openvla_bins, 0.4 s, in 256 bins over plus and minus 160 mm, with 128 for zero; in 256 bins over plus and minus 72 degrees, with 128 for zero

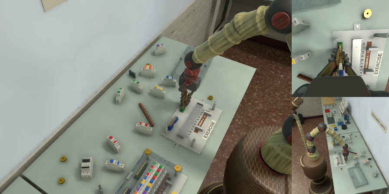R 205 26 1233, -1 67 75, 85 40 -35, 6. Base. Camera 975, 0 -67 -74

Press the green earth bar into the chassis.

129 128 128 128 128 128 39 128 128 128
